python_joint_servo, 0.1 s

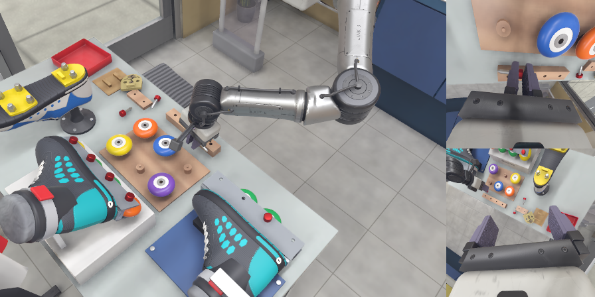R joints 68 50 -38 126 -104 88 33, 485 -192 392, 54 43 -72, 56 -82 -7, 94. L joints 66 40 -81 94 76 -75 -128, 544 177 64, 4 -18 -98, -2 -98 18, 11. Torso joints 382. Camera 988 645 865, -47 -39 -79, -69 72 6
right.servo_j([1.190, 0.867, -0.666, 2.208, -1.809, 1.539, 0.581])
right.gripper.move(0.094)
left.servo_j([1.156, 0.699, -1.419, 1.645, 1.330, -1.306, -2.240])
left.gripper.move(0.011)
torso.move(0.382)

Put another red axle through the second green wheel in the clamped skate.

right.servo_j([1.191, 0.866, -0.666, 2.208, -1.809, 1.540, 0.582])
left.servo_j([1.186, 0.773, -1.435, 1.756, 1.191, -1.279, -1.980])
left.gripper.move(0.000)
